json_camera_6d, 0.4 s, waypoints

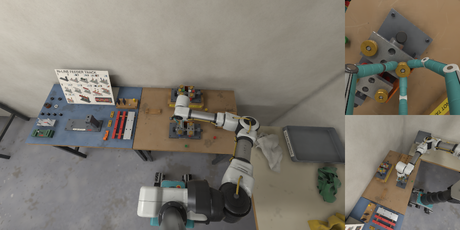R 60 61 1167, 0 45 89, -5 -89 45, 21, tips 0 -16 198, 16 7 199, -14 10 199. Base. Camera 1168, 0 -45 -89
{"arm": {"position": [0.060, 0.061, 1.167], "rotation": [-0.999, 0.041, -0.018, -0.045, -0.890, 0.453], "gripper": 0.021, "thumb": [0.000, -0.016, 0.198], "index": [0.016, 0.007, 0.199], "middle": [-0.014, 0.010, 0.199]}, "base": [0.000, 0.000, 0.000]}

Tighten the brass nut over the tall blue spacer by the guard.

{"arm": {"position": [0.060, 0.061, 1.166], "rotation": [-1.000, -0.010, 0.006, 0.012, -0.891, 0.454], "gripper": 0.025, "thumb": [0.000, 0.010, 0.188], "index": [-0.022, -0.005, 0.182], "middle": [0.015, -0.019, 0.181]}, "base": [0.000, 0.000, 0.000]}
